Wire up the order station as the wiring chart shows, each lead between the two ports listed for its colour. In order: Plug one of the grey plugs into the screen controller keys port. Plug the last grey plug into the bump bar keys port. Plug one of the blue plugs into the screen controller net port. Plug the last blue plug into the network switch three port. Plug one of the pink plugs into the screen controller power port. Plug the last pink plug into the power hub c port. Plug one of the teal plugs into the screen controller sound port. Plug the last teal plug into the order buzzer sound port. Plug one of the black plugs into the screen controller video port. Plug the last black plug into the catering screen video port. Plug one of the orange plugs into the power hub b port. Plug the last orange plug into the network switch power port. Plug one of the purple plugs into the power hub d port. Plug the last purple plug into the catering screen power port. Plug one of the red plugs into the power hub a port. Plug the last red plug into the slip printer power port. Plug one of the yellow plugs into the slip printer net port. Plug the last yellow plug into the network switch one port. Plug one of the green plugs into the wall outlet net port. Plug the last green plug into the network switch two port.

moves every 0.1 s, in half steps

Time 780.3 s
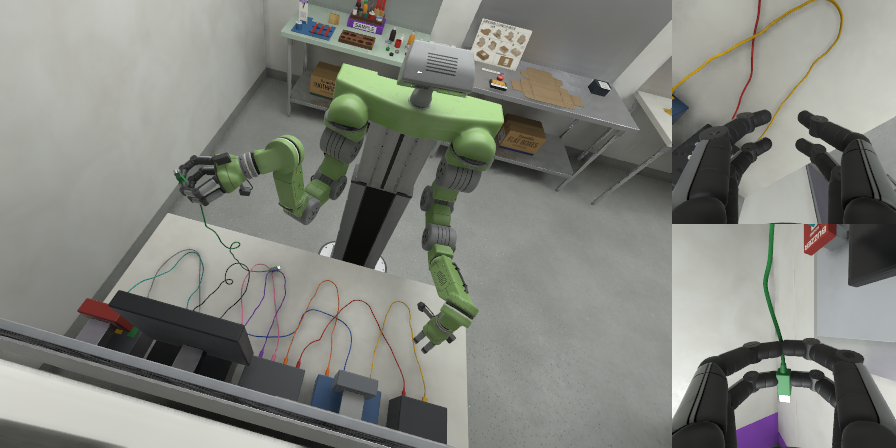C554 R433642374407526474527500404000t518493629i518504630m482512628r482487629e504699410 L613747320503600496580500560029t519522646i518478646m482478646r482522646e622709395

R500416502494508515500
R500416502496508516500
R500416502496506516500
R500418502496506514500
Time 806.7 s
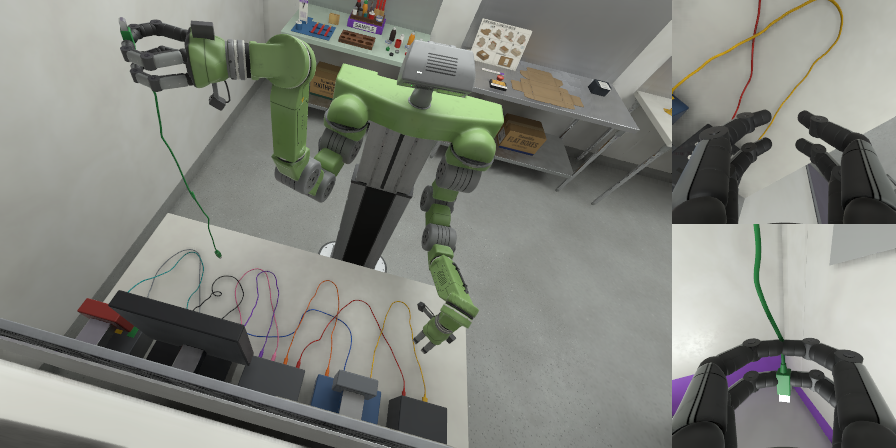C554 R432569374402498481519500402000t519493629i518504630m482511628r482487629e499646398 L613747320503600496580500560029t519522646i518478646m482478646r482522646e622709395

hold
hold
hold
hold
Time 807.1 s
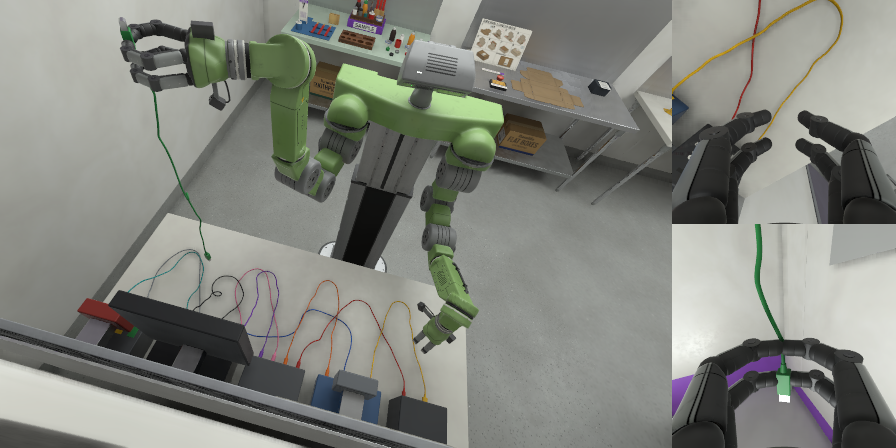C554 R432569374402498481519500402000t519493629i518504630m482511628r482487629e499646398 L613747320503600496580500560029t519522646i518478646m482478646r482522646e622709395

hold
hold
hold
hold
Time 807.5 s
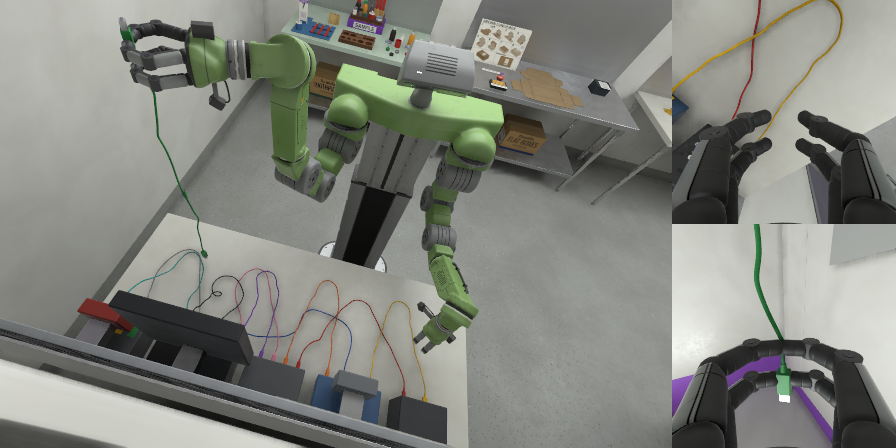C554 R432569374402498481519500402000t519493629i518504630m482511628r482487629e499646398 L613747320503600496580500560029t519522646i518478646m482478646r482522646e622709395

hold
hold
hold
hold
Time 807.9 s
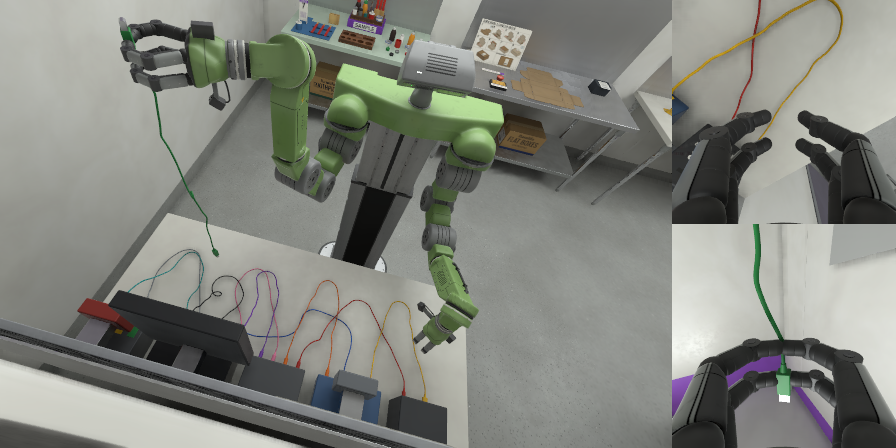C554 R432569374402498481519500402000t519493629i518504630m482511628r482487629e499646398 L613747320503600496580500560029t519522646i518478646m482478646r482522646e622709395

hold
hold
hold
hold
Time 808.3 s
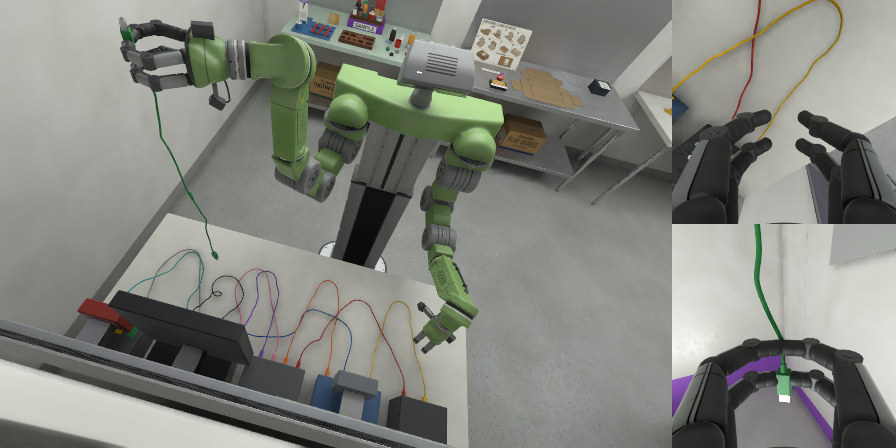C554 R432569374402498481519500402000t519493629i518504630m482511628r482487629e499646398 L613747320503600496580500560029t519522646i518478646m482478646r482522646e622709395

hold
hold
hold
hold
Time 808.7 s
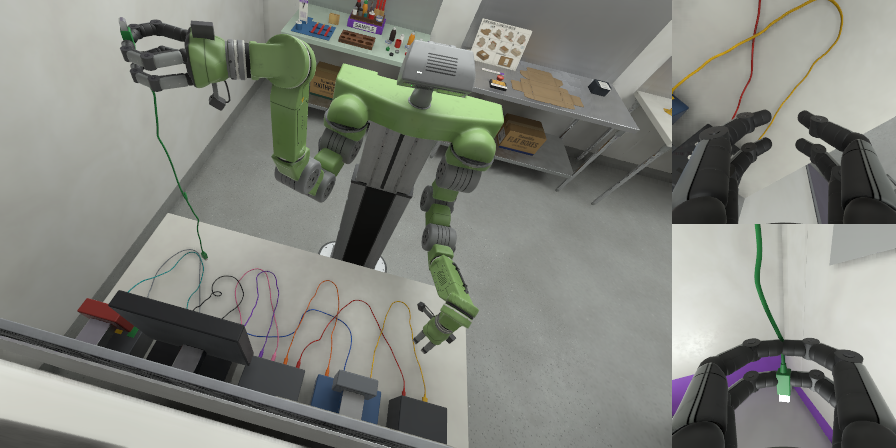C554 R432569374402498481519500402000t519493629i518504630m482511628r482487629e499646398 L613747320503600496580500560029t519522646i518478646m482478646r482522646e622709395

hold
hold
R523504496500498500500
R547510489500498498500
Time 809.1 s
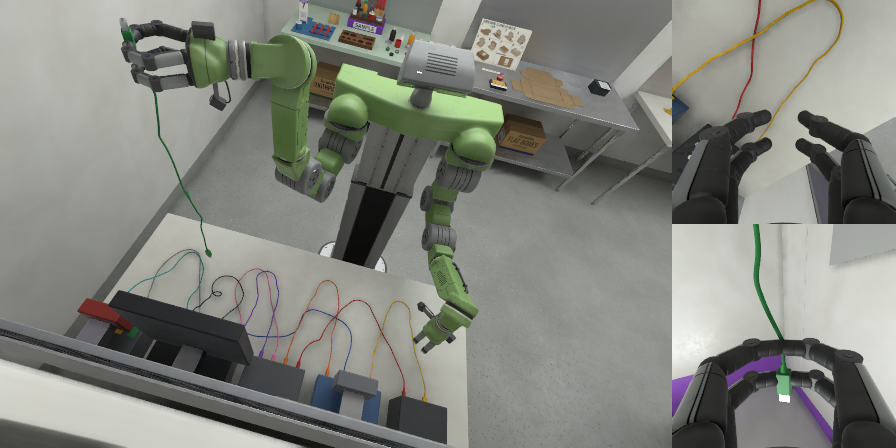C554 R433569374402498480520500402000t519493629i518504630m482511628r482487629e501646397 L613747320503600496580500560029t519522646i518478646m482478646r482522646e622709395

R587518476500496498500
R623524465500492498500
R646530456500490496500
R654532457500492496500
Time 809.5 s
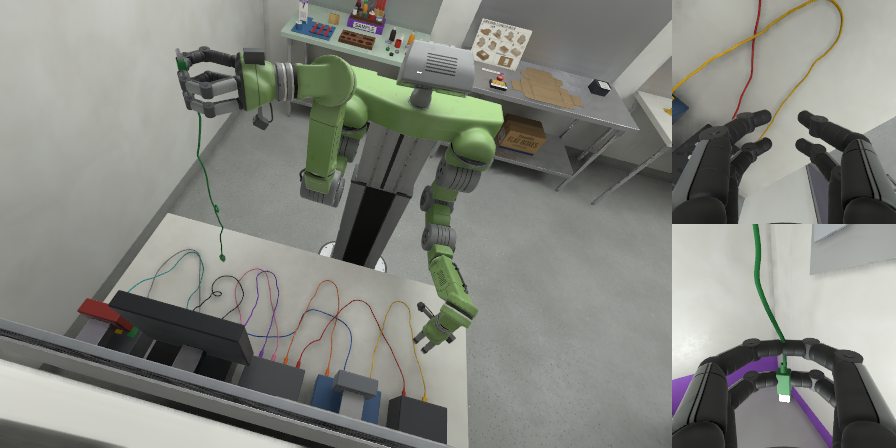C554 R456575366403500475525500403000t519493629i518504630m482511628r482487629e519651392 L613747320503600496580500560029t519522646i518478646m482478646r482522646e622709395

R654534455500492496500
R652534455500492496500
R650534456502492496500
R650534456502490496500
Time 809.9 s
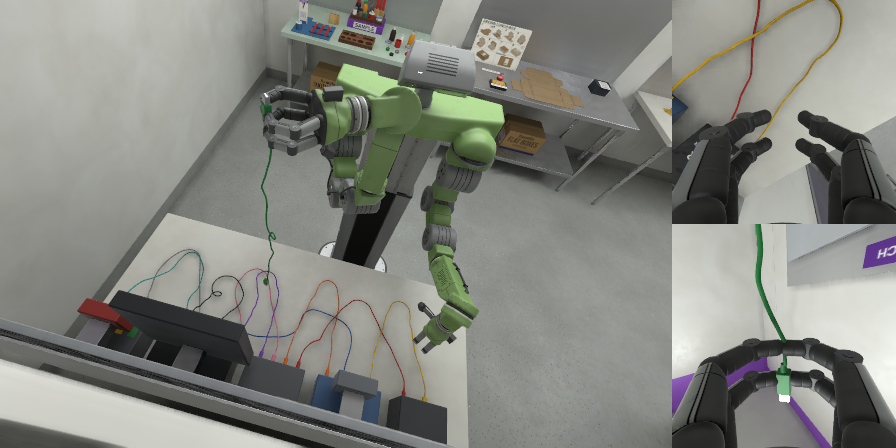C554 R488582356405502469531500405000t519493629i518504630m482511628r482487629e545656390 L613747320503600496580500560029t519522646i518478646m482478646r482522646e622709395

R650534458500478496500
R650536458500464496500e587526536 Le500498498
R647536462500450498500
R647536466502440498500 L498498504
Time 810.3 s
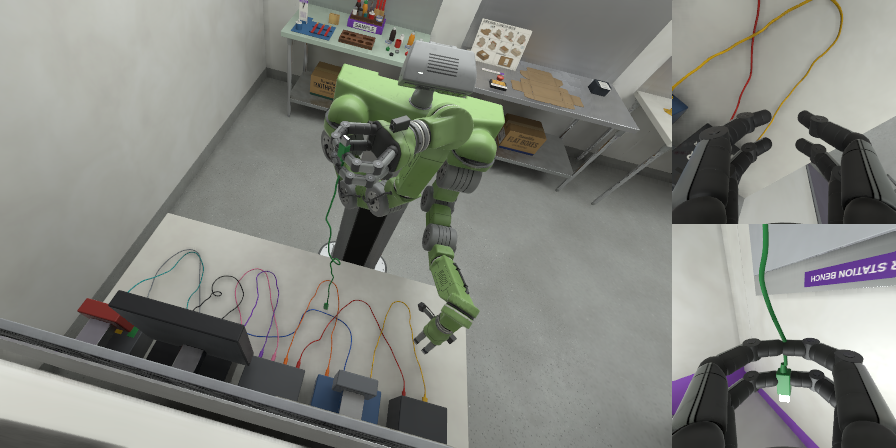C554 R520590346415504447553500415000t519493629i518504630m482511628r482487629e564662397 L613747320503600496580500559029t519522646i518478646m482478646r482522646e622709395

R645536466502434496500
R645536464502432496500
R643540462502432498500
R633546464502436498500
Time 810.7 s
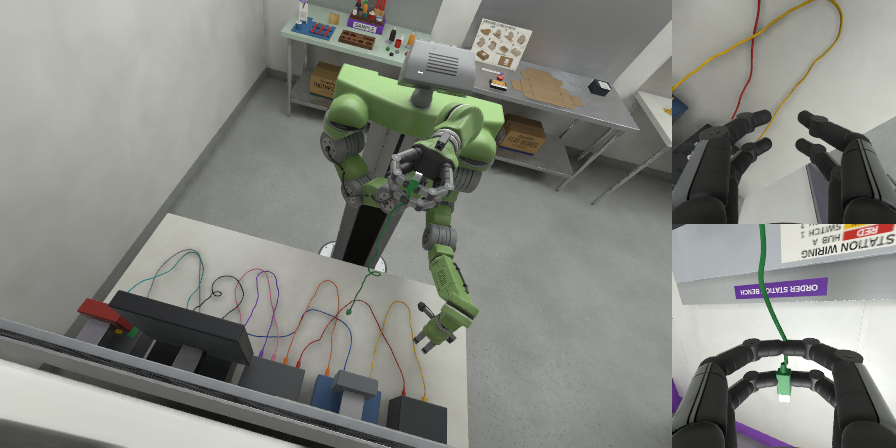C554 R552598338449506414586500449000t519493629i518504630m482511628r482487629e574669404 L613747320503600496580500559029t519522646i518478646m482478646r482522646e622709395

R589554478502456498500
R541558493504480498500
R512558499504494498500
R502552502504500498500
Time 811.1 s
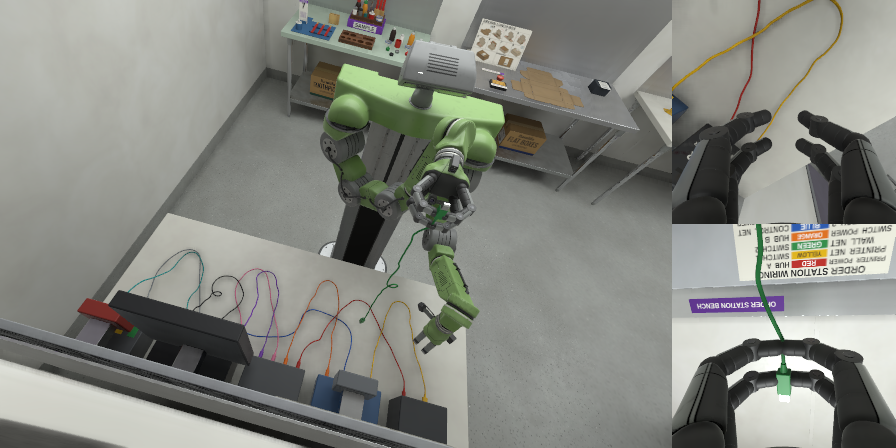C554 R565610334467509406594500466000t519493628i518504630m482511628r482487629e575679407 L613747320503600496580500560029t519522646i518478646m482478646r482522646e622709395

R498538504
R498522504502500498500
R498512504
R498506502
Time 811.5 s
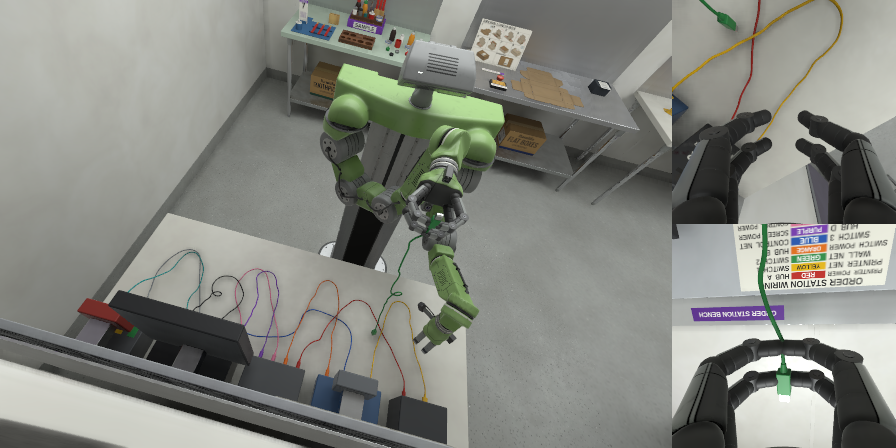C554 R565616334467511406594500466000t519493628i518504630m482511628r482487629e574684408 L613747320503600496580500560029t519522646i518478646m482478646r482522646e622709395

hold
R498500504
hold
hold
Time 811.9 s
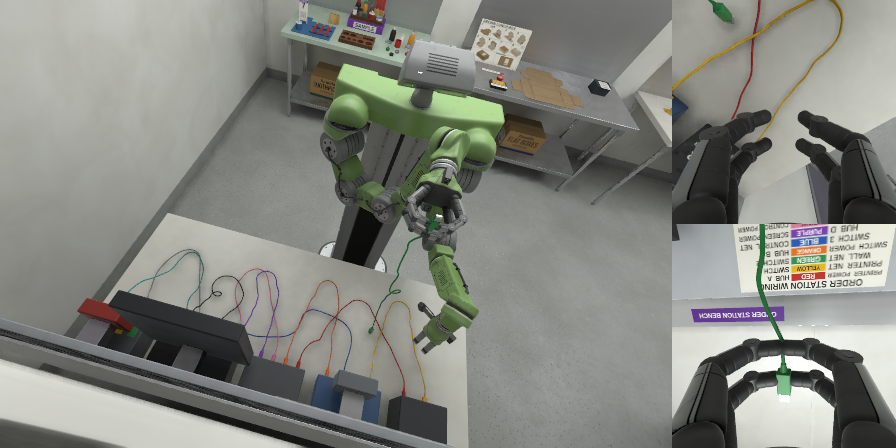C554 R565617334467511406594500466000t519493628i518504630m482511628r482487629e574684408 L613747320503600496580500560029t519522646i518478646m482478646r482522646e622709395

hold
hold
hold
R496498504
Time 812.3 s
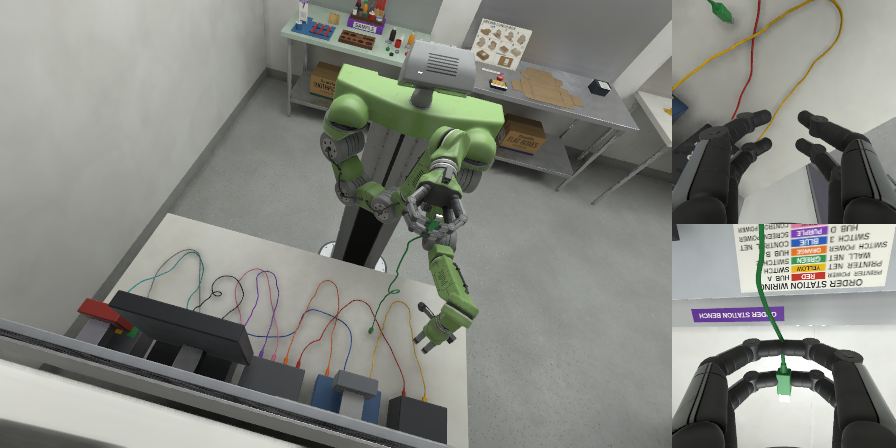C554 R565617334467511406594500466000t519493629i518504630m482511628r482487629e574684408 L613747320503600496580500560029t519522646i518478646m482478646r482522646e622709395

hold
hold
hold
hold
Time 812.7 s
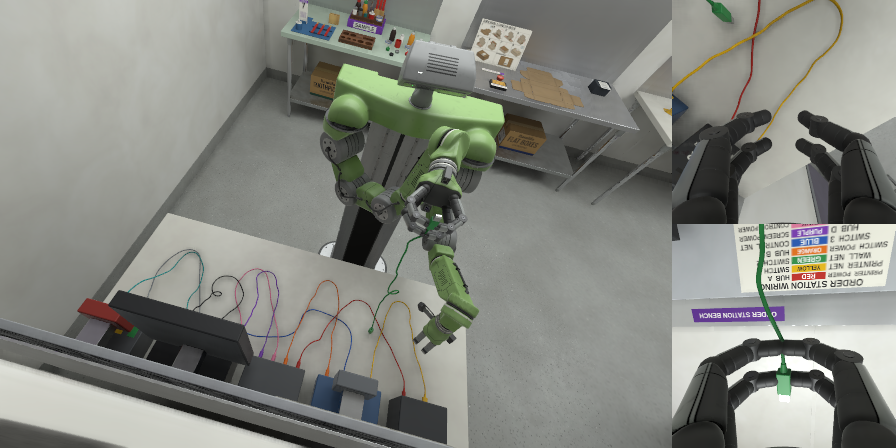C554 R564616334467511406594500466000t520493628i518504630m482511628r482487629e573684408 L613747320503600496580500560029t519522646i518478646m482478646r482522646e622709395

hold
hold
hold
hold
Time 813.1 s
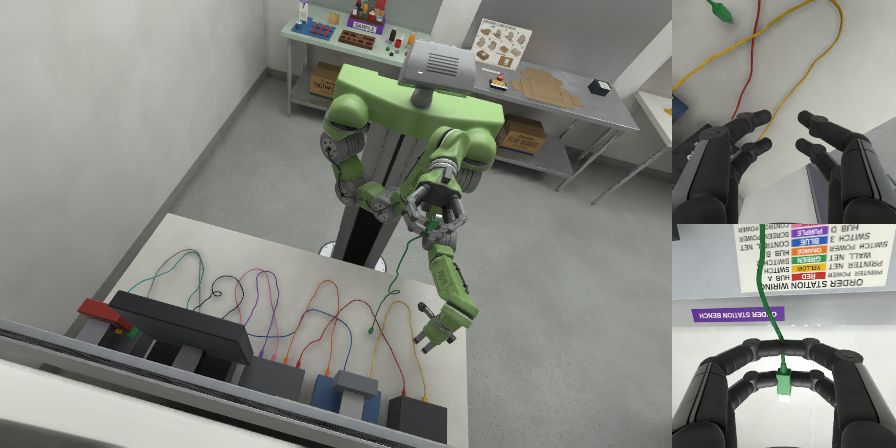C554 R565616334467511406594500466000t520493628i518504630m482511628r482487629e573684408 L613747320503600496580500560029t519522646i518478646m482478646r482522646e622709395

hold
hold
hold
hold
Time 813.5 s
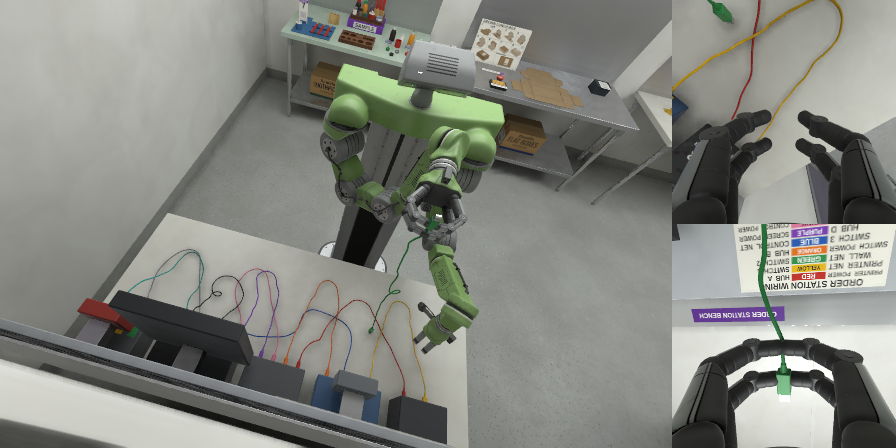C554 R565616334467511406594500466000t520493628i518504630m482511628r482487629e573684408 L613747320503600496580500560029t519522646i518478646m482478646r482522646e622709395

hold
hold
hold
hold
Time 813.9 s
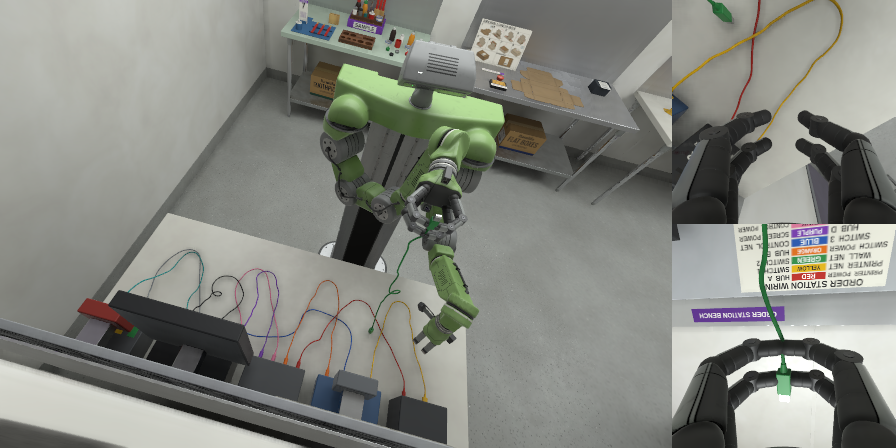C554 R564616334467511406594500466000t520493628i518504630m482511628r482487629e573684408 L613747320503600496580500560029t519522646i518478646m482478646r482522646e622709395

hold
hold
hold
hold
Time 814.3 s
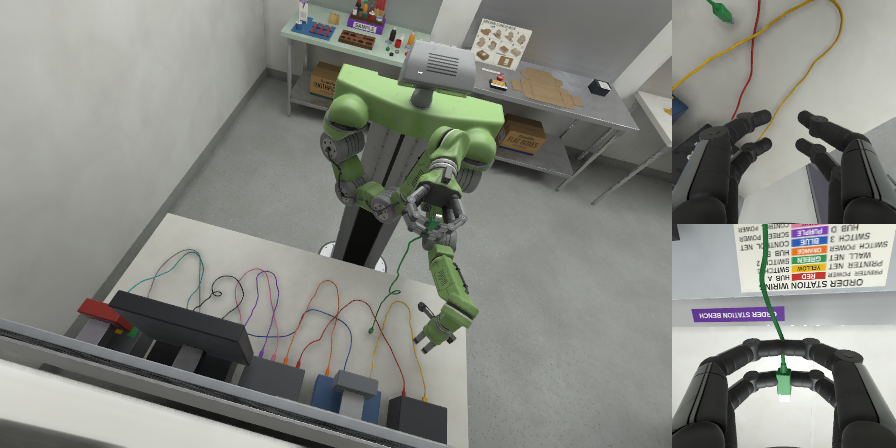C554 R564616334467511406594500466000t520493628i518504630m482511628r482487629e573684408 L613747320503600496580500560029t519522646i518478646m482478646r482522646e622709395

hold
hold
hold
hold
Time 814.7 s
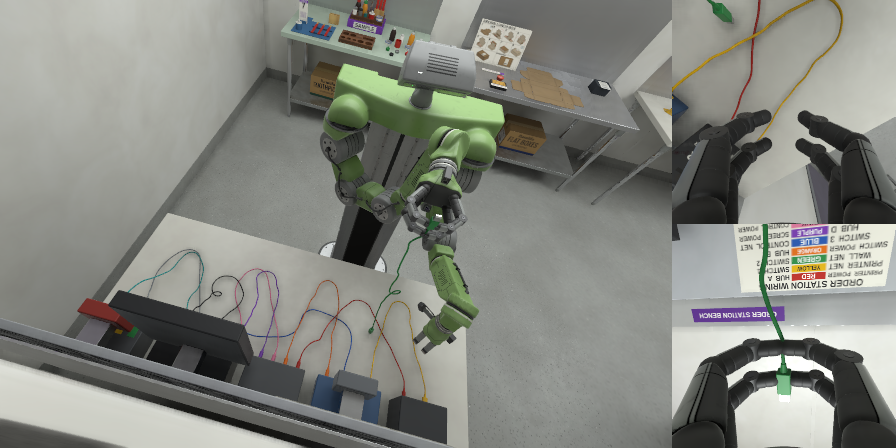C554 R564616334467511406594500466000t520493628i518504630m482511628r482487629e573684408 L613747320503600496580500560029t519522646i518478646m482478646r482522646e622709395

hold
hold
hold
hold
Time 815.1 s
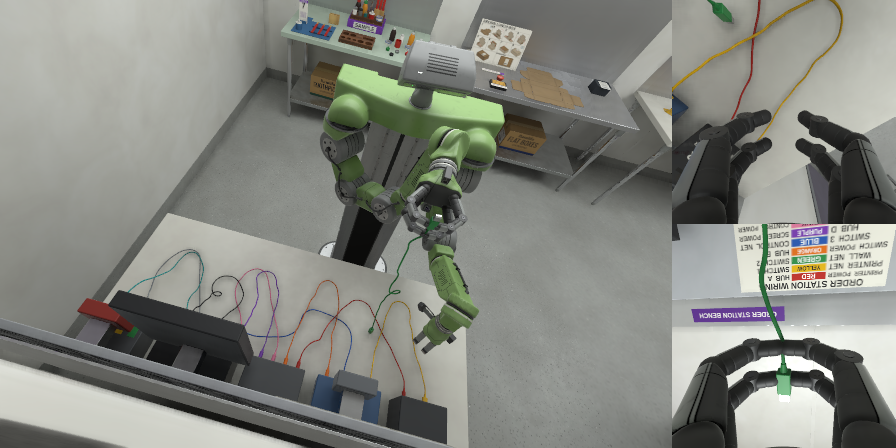C554 R564616334467511406594500466000t520493628i518504630m482511628r482487629e573684408 L613747320503600496580500560029t519522646i518478646m482478646r482522646e622709395

hold
hold
hold
hold
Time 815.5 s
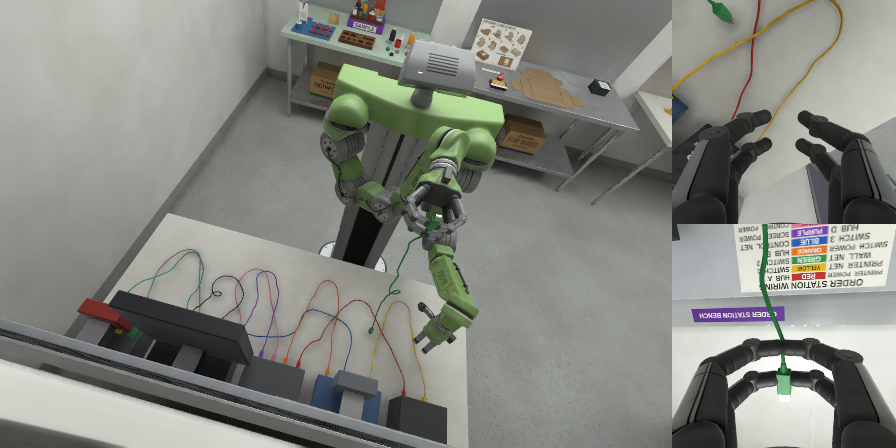C554 R564616334467511406594500466000t520493628i518504630m482511628r482487629e573684408 L613747320503600496580500560029t519522646i518478646m482478646r482522646e622709395

hold
hold
hold
hold
hold
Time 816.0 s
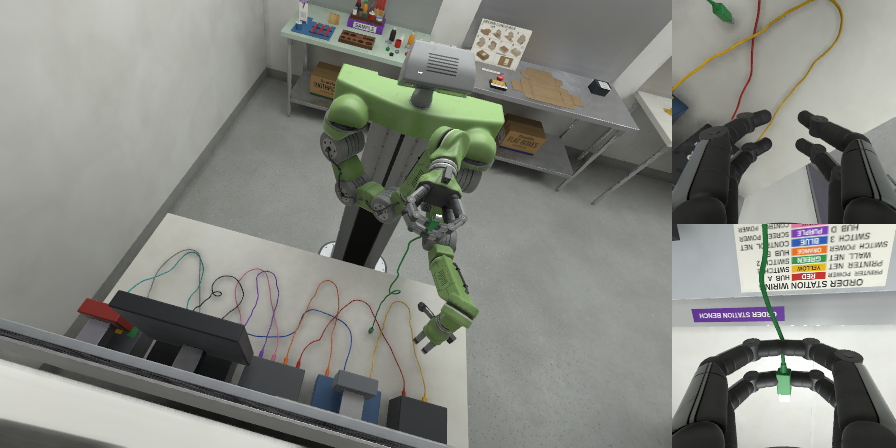C554 R564616334467511406594500466000t520493628i518504630m482511628r482487629e573684408 L613747320503600496580500560029t519522646i518478646m482478646r482522646e622709395

hold
hold
hold
hold
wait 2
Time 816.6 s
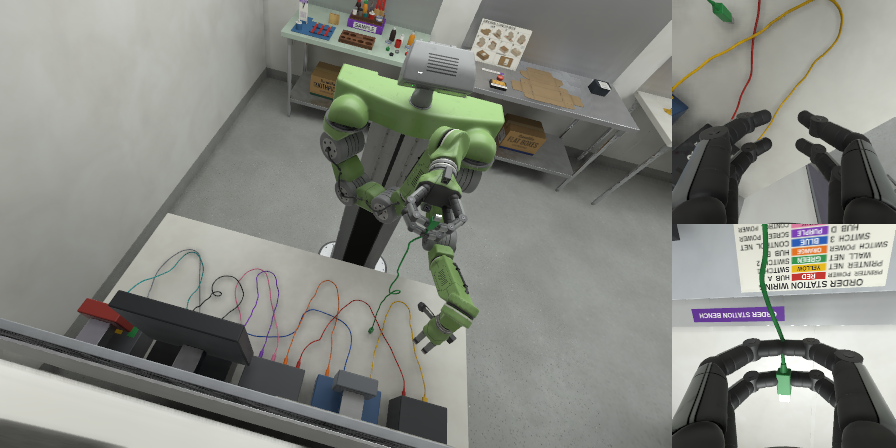C554 R564616334467511406594500466000t520493628i518504630m482511628r482487629e573684408 L613747320503600496580500560029t519522646i518478646m482478646r482522646e622709395

hold
hold
hold
hold
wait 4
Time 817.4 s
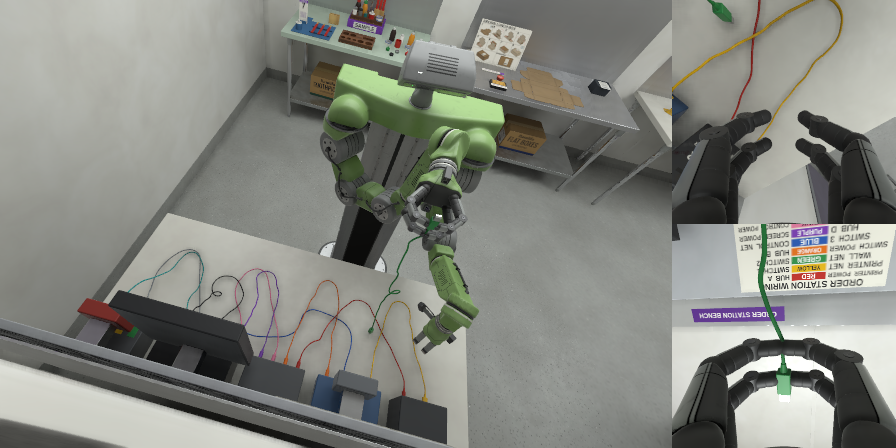C554 R564616334467511406594500466000t520493628i518504630m482511628r482487629e573684408 L613747320503600496580500560029t519522646i518478646m482478646r482522646e622709395

hold
R497500512
R496504522500502500500
R494510536500504500500
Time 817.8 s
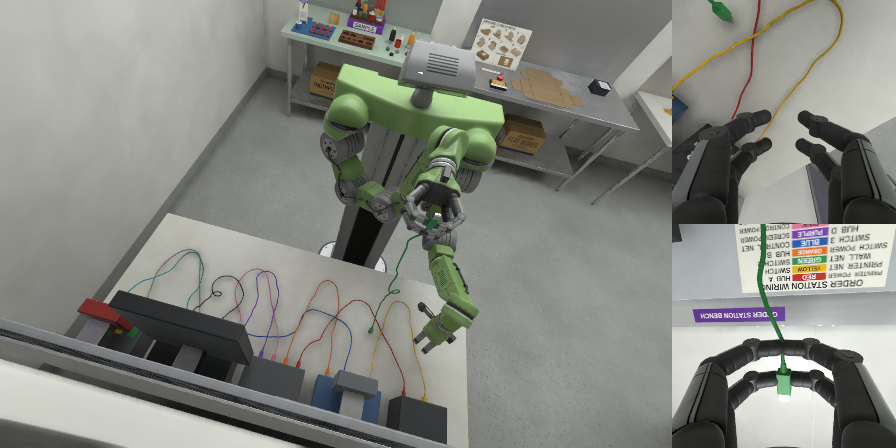C554 R564617336466511407594500466000t520493628i518504630m482511628r482487629e574685409 L613747320503600496580500560029t519522646i518478646m482478646r482522646e622709395

R493514547500506500500
R486518557502508500500
R479522560504512498500
R473528561506518497500e498514536
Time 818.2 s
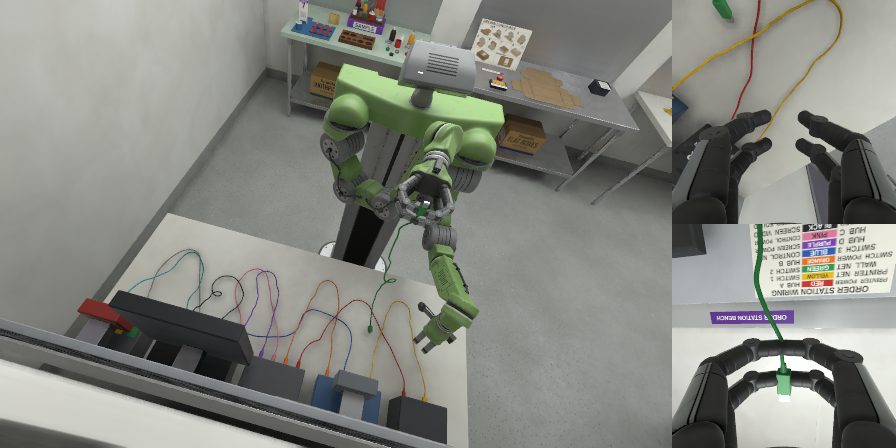C554 R562621347461512409592500461000t520493628i518504630m482511628r482487629e575689415 L613747320503600496580500560029t519522646i518478646m482478646r482522646e622709395

R465532561509522495500e496512534
R459538558511524495500e493514525
R454546553511526493500e492518517
R446554548513526491500
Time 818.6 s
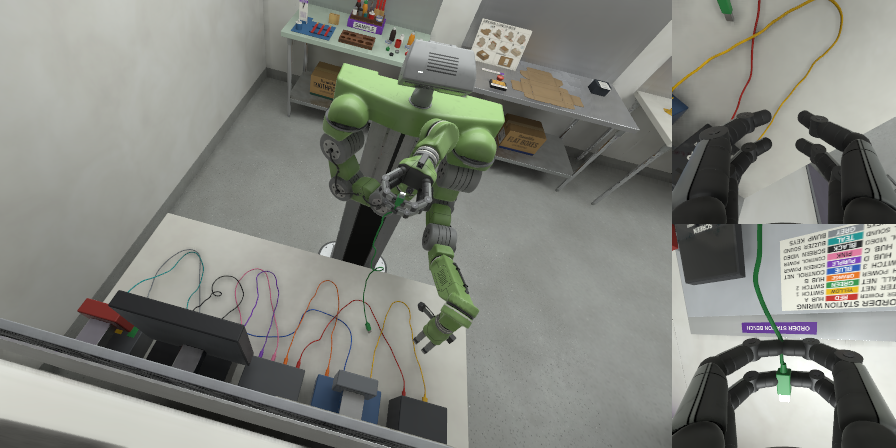C554 R553629358448519417585500447000t520493628i518504630m482511628r482487629e574693421 L613747320503600496580500560029t519522646i518478646m482478646r482522646e622709395

R441562544515524490500
R433568539515520488500
R428572532515516488500
R421576523518508486500
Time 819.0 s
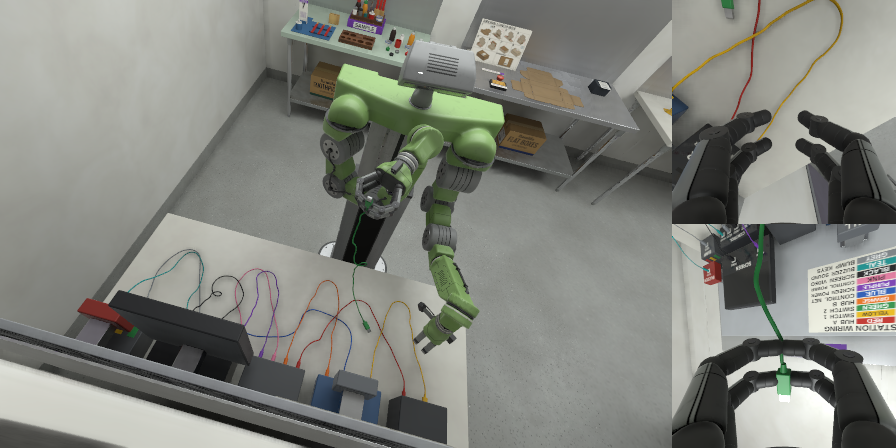C554 R540644366439531427576500435000t520493628i518504630m482511628r482487629e567700423 L613747320503600496580500560029t519522646i518478646m482478646r482522646e622709395

R416582517518502486500
R412586510518498486500
R413588504518496486500 L498498504
R418590497515490488500 L485496506
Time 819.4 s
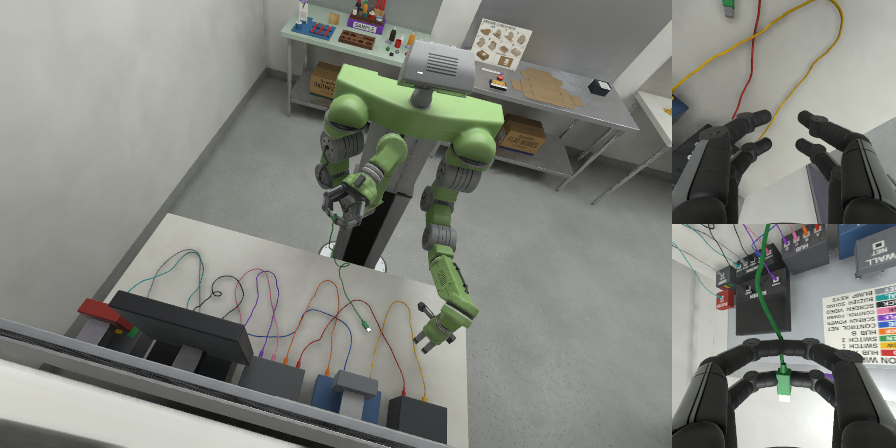C554 R522663368443545431577500436000t520493628i518504630m482511628r482487629e550709424 L613747320503600496580500560029t519522646i518478646m482478646r482522646e622709395

R418592493513486489500 L471494509502500502500
R419596489513484491500e416556549 L444490516506500505500
R421596485513484491500 L419486521508502505500
R425594486511484491500e445550544 L405484526508502505500
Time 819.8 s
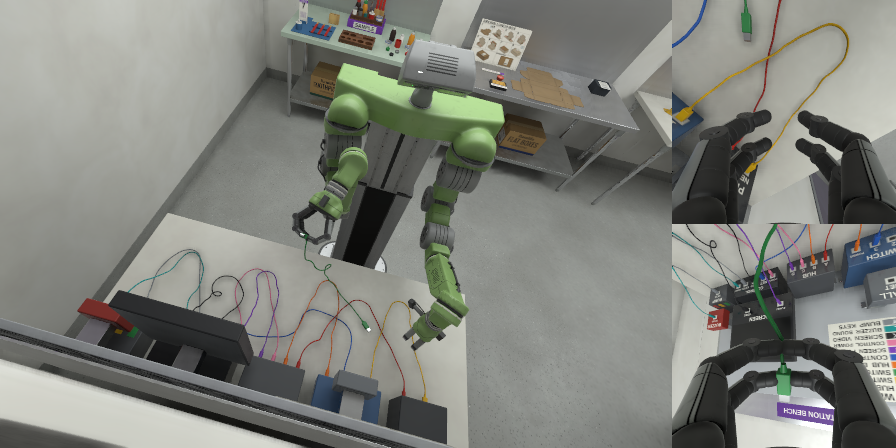C554 R505683365455556430584500445000t520493628i518504630m482511628r482487629e533722431 L602745322501600499581500559029t519522646i518478646m482478646r482522646e619707394

R429584486511484493500 L398484527509500507500
R447564490509488495500e476524513 L400484527509500507500e465478490
R468538494504492496500 L411484524507500507500e469472492
R486520498 L436488519505500507500e477478493
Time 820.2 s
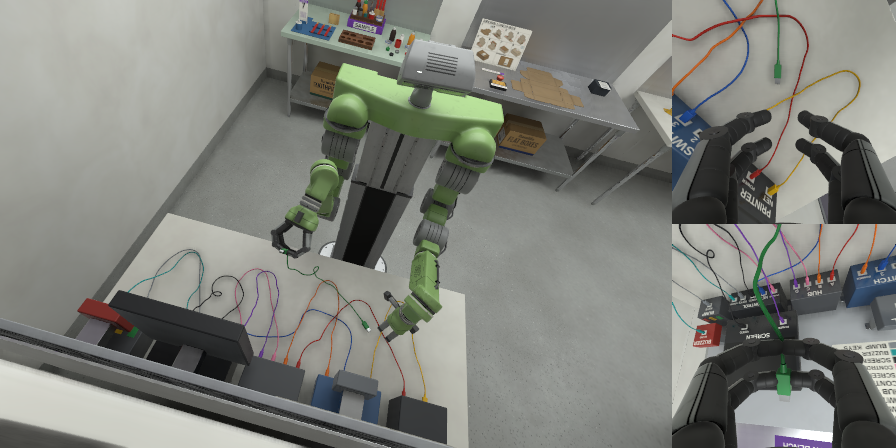C554 R493697363464562430588500453000t520493628i518504630m482511628r482487629e526729436 L581743328497600505581499559029t519522646i518478646m482478646r482522646e612702393

L460492514
L483496506502500502500
L496498504
hold
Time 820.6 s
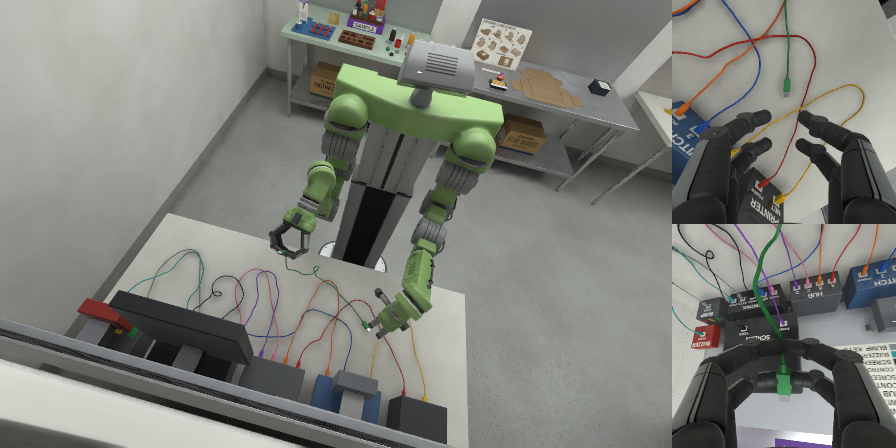C554 R493698363464562430589499454000t520493628i518504630m482511628r482487629e526730436 L575742329495600507581500559029t519522646i518478646m482478646r482522646e610701392

hold
hold
hold
R504498500
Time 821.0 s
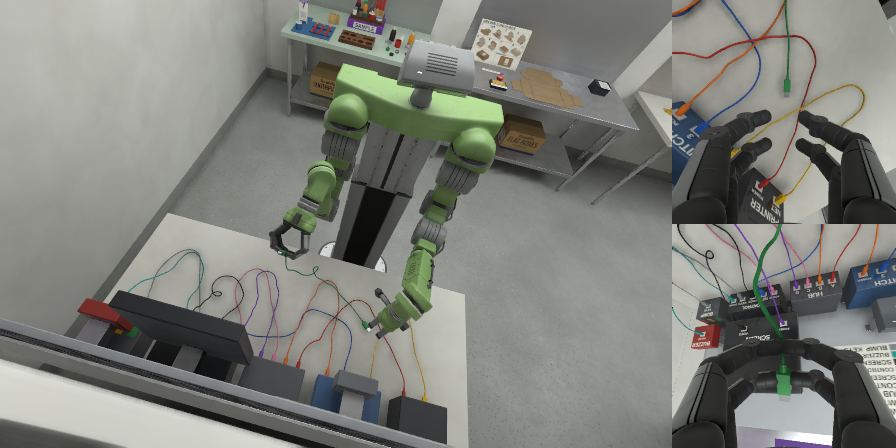C554 R493698362464562430589499454000t520493628i518504631m482511628r482487629e526730436 L575742329495600507581500559029t519522646i518478646m482478646r482522646e610701392

hold
hold
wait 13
Rt498521483
hold
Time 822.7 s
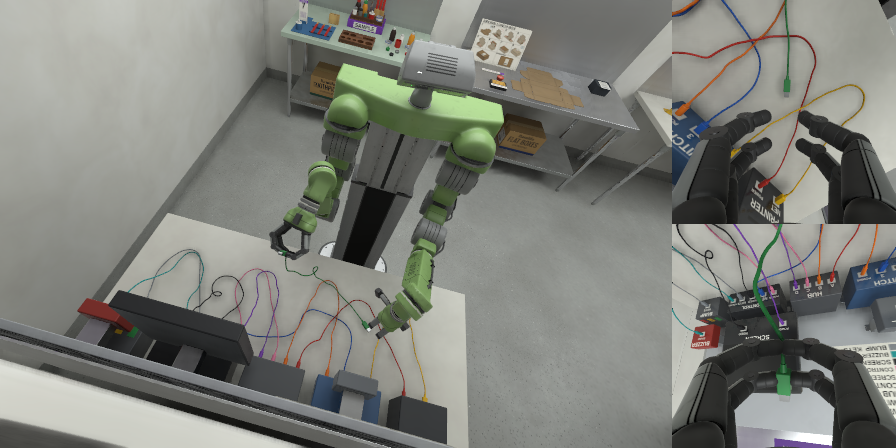C554 R493698362464562430589499454000t520493629i518504631m482511628r482487629e526730436 L575742329495600507581500559029t519522646i518478646m482478646r482522646e610701392

hold
Rt500521483
hold
hold
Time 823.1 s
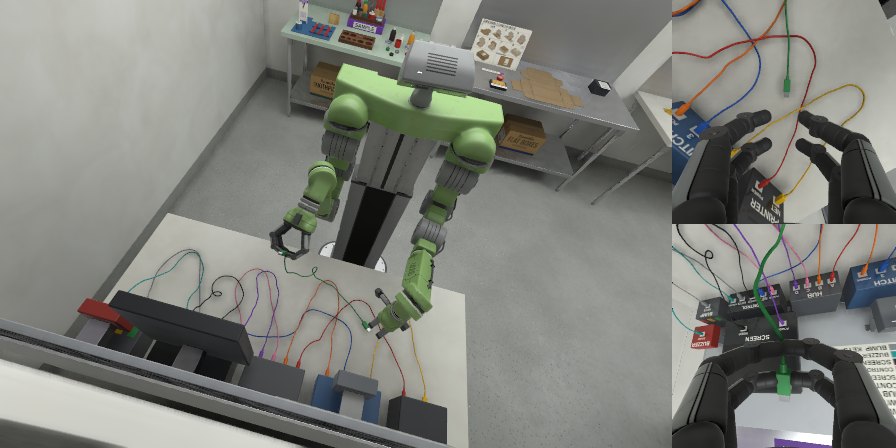C554 R493698362464562430589499454000t518494629i518504631m482511628r482487629e526730436 L575742329495600507581500559029t519522646i518478646m482478646r482522646e610701392

Ri500467466
hold
L500502504
L497512510498500500500
L492528519
L482550532496502498500e501534530
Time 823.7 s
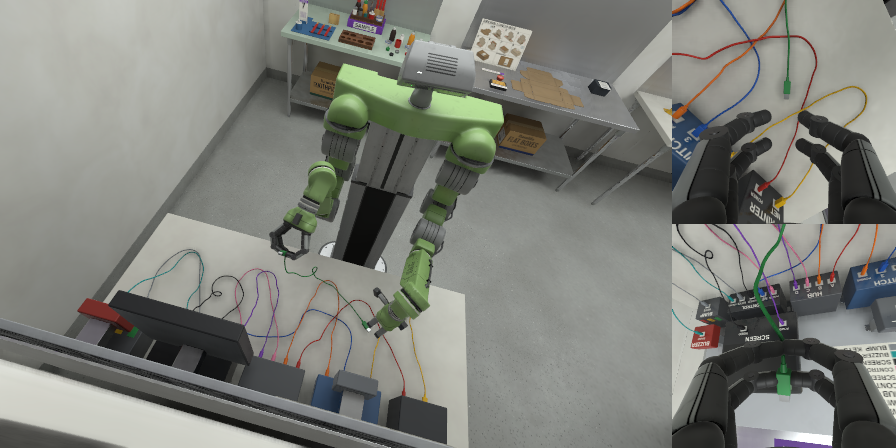C554 R493698362464562430589499454000t518494629i518504631m482511628r482487629e526730436 L574745331495600506581500559029t519522646i518478646m482478646r482522646e610704394

L475570544494502495500
L472580549492502495500
L474584549492502495500
L477582544492502497500
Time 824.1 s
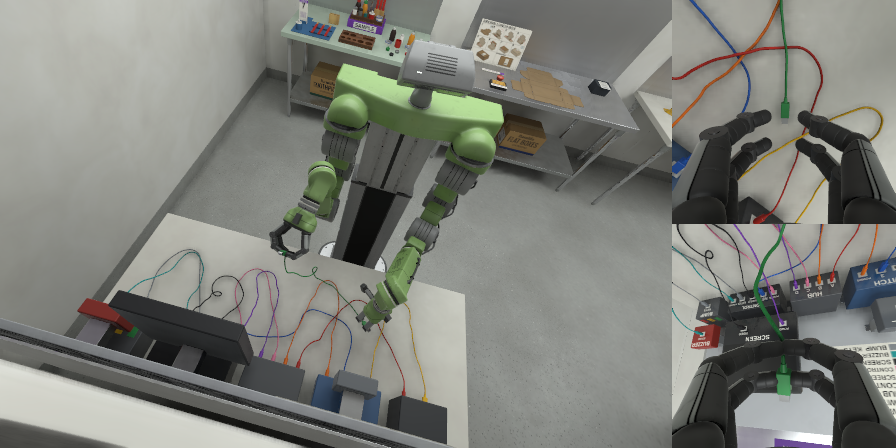C554 R493698362464562430589499454000t518494629i518504631m482511628r482487629e526730436 L569761340499600502582500558029t519522646i518478646m482478646r482522646e610715403

L482576532494502497500
L492562519
L497546508
L502528500
